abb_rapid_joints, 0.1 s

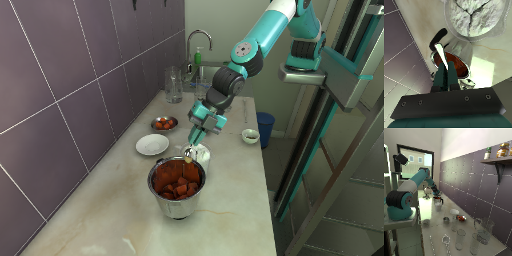R joints -62 56 78 12 16 126, 587 449 225, 41 35 -84, -83 -24 -50, 5. Torso joints 901. Camera 471 876 568, 23 -79 -57, -96 -27 -1
MoveAbsJ [-61.5,55.6,77.8,11.8,15.6,125.9], vmax, fine, tool0;
g_MoveTo 5.1;
Set_torso [900.6];

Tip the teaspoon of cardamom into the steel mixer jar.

MoveAbsJ [-66.2,57.1,77.2,23.2,13.7,122.6], vmax, fine, tool0;
g_MoveTo 0.0;
